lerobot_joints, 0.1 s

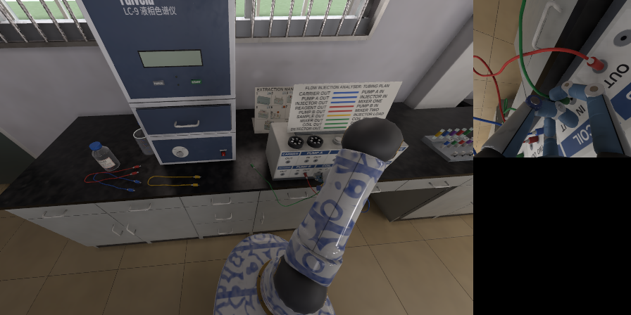R joints 35 39 -15 110 72 30 -107, 471 -325 46, 46 -1 -89, 89 -4 46, 14, tips 0 28 102, 8 0 126, -9 0 126. Torso joints 544. Base. Head -5 47. Camera 19 144 748, 68 -6 -73, -9 -100 0
{"j1.pos": 35.5, "j2.pos": 39.2, "j3.pos": -15.0, "j4.pos": 110.2, "j5.pos": 72.1, "j6.pos": 29.8, "j7.pos": -107.1, "grip.pos": 10, "thumb_x.pos": 0.0, "thumb_y.pos": 28.4, "thumb_z.pos": 102.3, "index_x.pos": 7.8, "index_y.pos": 0.0, "index_z.pos": 126.3, "middle_x.pos": -8.5, "middle_y.pos": 0.0, "middle_z.pos": 126.3, "t1.pos": 544.0, "forward.pos": 0.0, "left.pos": 0.0, "turn_left.pos": 0.0, "pan.pos": -5.0, "tilt.pos": 47.0}

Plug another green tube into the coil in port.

{"j1.pos": 36.0, "j2.pos": 39.8, "j3.pos": -14.3, "j4.pos": 110.3, "j5.pos": 73.3, "j6.pos": 29.1, "j7.pos": -108.4, "grip.pos": 8, "thumb_x.pos": 0.0, "thumb_y.pos": 28.3, "thumb_z.pos": 101.6, "index_x.pos": -7.0, "index_y.pos": -0.2, "index_z.pos": 115.4, "middle_x.pos": 6.3, "middle_y.pos": -0.3, "middle_z.pos": 115.4, "t1.pos": 544.1, "forward.pos": 0.0, "left.pos": 0.2, "turn_left.pos": 0.0, "pan.pos": -5.0, "tilt.pos": 47.0}
